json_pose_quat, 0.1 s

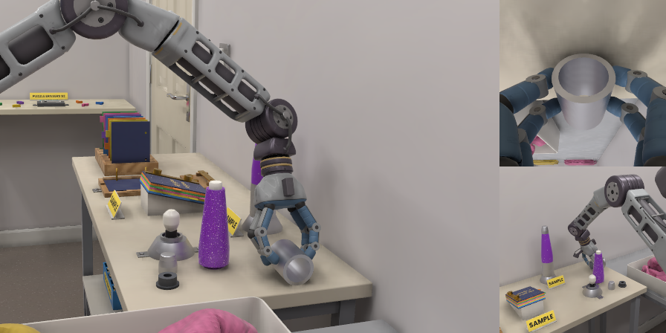R 957 -152 36, 0 -43 -90, 100 0 0, 48, tips 18 -31 146, 18 33 146, -18 32 146, -18 -30 146. Camera 521 -1115 439, 34 91 -22, 94 -34 4
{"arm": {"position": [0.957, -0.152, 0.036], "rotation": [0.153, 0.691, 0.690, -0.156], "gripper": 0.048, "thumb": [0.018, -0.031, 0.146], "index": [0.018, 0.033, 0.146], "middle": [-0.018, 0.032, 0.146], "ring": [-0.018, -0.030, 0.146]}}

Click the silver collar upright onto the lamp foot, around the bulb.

{"arm": {"position": [0.956, -0.150, 0.051], "rotation": [0.142, 0.666, 0.720, -0.135], "gripper": 0.033, "thumb": [0.018, 0.007, 0.129], "index": [0.018, -0.021, 0.116], "middle": [-0.018, -0.021, 0.117], "ring": [-0.018, 0.021, 0.117]}}
